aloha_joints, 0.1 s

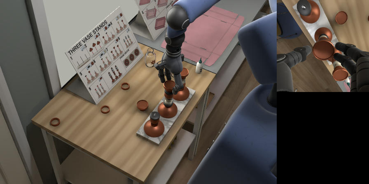R joints 119 38 -127 132 -63 6 -167, 569 -192 205, -1 0 -100, 96 -27 0, 58, tips 0 -41 177, 15 40 178, -15 40 178. Torso joints 767. Base. Camera -178 660 1399, 50 -45 -74, -66 -75 1
[2.082, 0.671, -2.208, 2.298, -1.098, 0.105, -2.917, 0.38, 0.000, -0.041, 0.177, 0.015, 0.040, 0.178, -0.015, 0.040, 0.178, 0.767, 0.000, 0.000, 0.000]

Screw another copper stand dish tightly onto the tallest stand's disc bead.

[2.081, 0.670, -2.207, 2.299, -1.098, 0.106, -2.916, 0.38, 0.000, -0.041, 0.177, 0.015, 0.040, 0.178, -0.015, 0.040, 0.178, 0.767, 0.000, 0.000, 0.000]
